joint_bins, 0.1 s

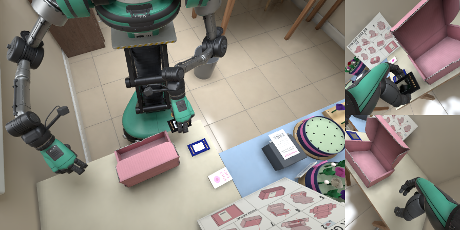R joints 24 51 -18 97 66 -65 -19, 516 -300 909, 0 0 -100, 83 56 0, 40, tips 16 19 125, 24 74 125, 7 74 126, -10 40 66, -22 39 60. L joints 13 22 -40 123 -7 -94 55, 412 90 876, 0 -1 -100, -98 -22 0, 50, tips 16 -14 124, 24 -79 125, 6 -79 125, -10 -42 56, -22 -42 51. Torso joints 310. Base. Camera 715 7 1605, -43 8 -90, 17 99 1

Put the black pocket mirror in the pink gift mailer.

128 128 128 128 128 128 128 107 128 128 128 128 128 128 128 128 128 128 128 128 128 128 128 135 117 121 117 123 126 130 92 128 128 128 128 128 128 128 128 128 128 128 128 128 128 128 128 128 128 128
